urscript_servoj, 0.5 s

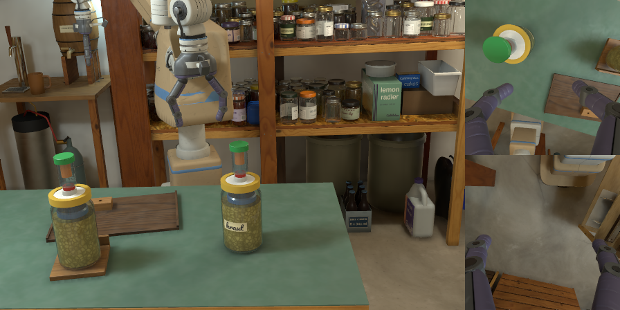R joints 154 23 -123 105 -74 53 72, 341 -225 298, 0 0 -100, 0 100 0, 126, tips 0 -74 146, 0 74 147. L joints -8 136 -72 47 -52 86 -120, 69 755 316, 0 1 -100, 99 15 0, 75, tips 0 46 146, 0 -46 146. Torso joints 474. Base. Camera 223 1935 668, -18 -92 -35, -98 20 -5
servoj([2.6930, 0.4033, -2.1492, 1.8241, -1.2857, 0.9298, 1.2589]) # right
rq_move(0) # right
set_thumb([0.000, -0.074, 0.146]) # right
set_index([0.000, 0.074, 0.147]) # right
servoj([-0.1431, 2.3791, -1.2527, 0.8255, -0.9130, 1.5000, -2.1015]) # left
rq_move(102) # left
set_thumb([0.000, 0.046, 0.146]) # left
set_index([0.000, -0.046, 0.146]) # left
set_torso([0.474])
set_base([0.000, 0.000, 0.0000])

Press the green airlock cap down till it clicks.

halt
